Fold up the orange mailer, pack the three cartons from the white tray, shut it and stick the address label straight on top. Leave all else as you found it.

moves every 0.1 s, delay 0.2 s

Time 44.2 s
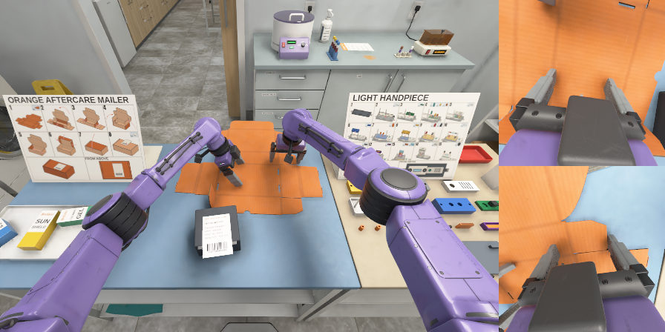C549 R536661392496598519600505497094e568592305 L493662374542591498496500400094e434608300 E500549

R488480502
R483476503501499502500
R477474503502499502500
R470475503503499503500
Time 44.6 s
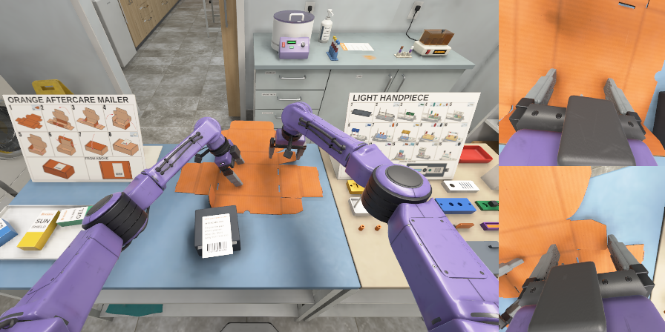C549 R535655392496598519600505497094e569591305 L493662374542591498496500400094e434608300 E500549

R464479503503499504500
R460486503504499504500
R458494504505499505500
R464505503505499506500e491507501
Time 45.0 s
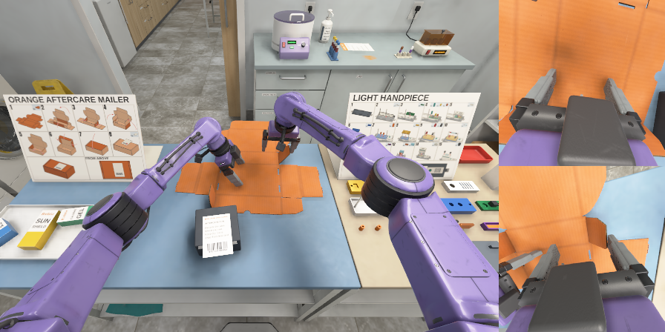C549 R527646392494597522600506498094e568586306 L493662374542591498496500400094e434608301 E500549

R473514503504499507480e497512500
R485524503502499507500
R493531503501498507474
R500534504500499507500
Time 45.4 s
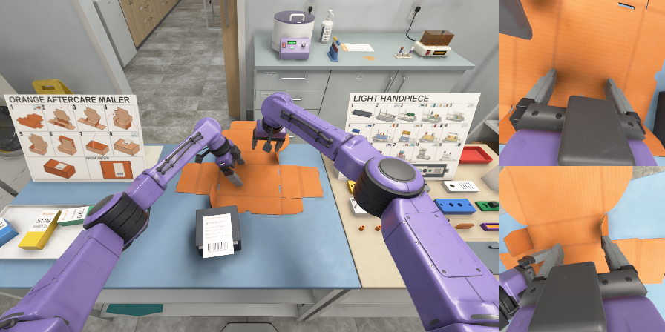C549 R516645392489596528599511500073e564586306 L494662375543590498496500400093e435608301 E500549

R501530503500499506480
R501527503
R499523502498499502500
R498518502
